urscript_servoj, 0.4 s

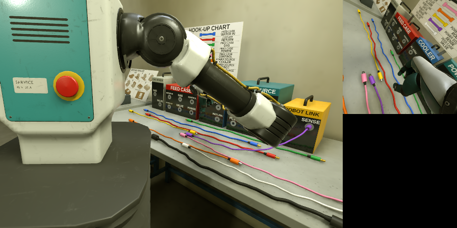R joints -2 57 124 32 -65 37, 472 -394 134, 17 -3 -98, 98 -9 17, 13, tips 15 27 124, 15 67 126, 6 43 74, -10 40 66, -21 39 59. Torso joints 319. Base. Camera -411 -177 377, 96 -8 -28, -7 -100 3
servoj([-0.0268, 0.9969, 2.1610, 0.5555, -1.1328, 0.6378])
rq_move(220)
set_thumb([0.015, 0.027, 0.124])
set_index([0.015, 0.067, 0.126])
set_middle([0.006, 0.043, 0.074])
set_ring([-0.010, 0.040, 0.066])
set_little([-0.021, 0.039, 0.059])
set_torso([0.319])
set_base([0.000, 0.000, 0.0000])

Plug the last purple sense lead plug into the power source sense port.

servoj([-0.0947, 0.9525, 2.1649, 0.4769, -1.1258, 0.9607])
rq_move(219)
set_base([0.000, 0.000, 0.0006])
